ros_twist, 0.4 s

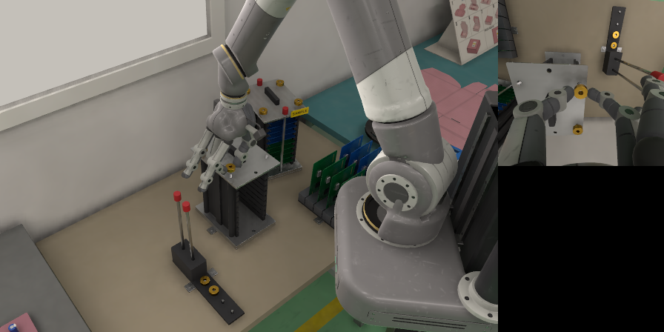R 408 -266 1046, 5 5 -100, 68 73 7, 22, tips 0 -24 176, 30 105 171, 0 21 178, -30 109 169. Base. Camera 265 623 1826, 8 -75 -66, -99 -12 1

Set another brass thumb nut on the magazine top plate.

twist: {linear: {x: -0.004, y: 0.001, z: -0.012}, angular: {x: 0.00, y: 0.00, z: 0.00}}
gripper: {position: 0.007}
thumb: {thumb_x: 0.000, thumb_y: 0.000, thumb_z: 0.000}
index: {index_x: 0.000, index_y: 0.000, index_z: 0.000}
middle: {middle_x: 0.000, middle_y: 0.000, middle_z: 0.000}
ring: {ring_x: 0.000, ring_y: 0.000, ring_z: 0.000}
cmd_vel: {linear: {x: 0.000, y: 0.000}, angular: {z: 0.000}}
